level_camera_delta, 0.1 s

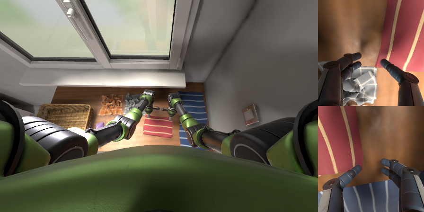R 101 1005 309, 0 100 7, 11 -7 99, 44, tips 0 -31 145, 12 30 146, -12 30 146. L -80 1006 330, 0 100 7, -11 7 -99, 44, tips 0 31 146, 12 -30 146, -12 -30 146. Base. Head 0 69. Camera 1054, 0 93 36, 100 0 0

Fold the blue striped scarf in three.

R504493500503500500501t500500500i500501500m500500500 L504493499503499500501t500501500i500499500m500499500 B500500500
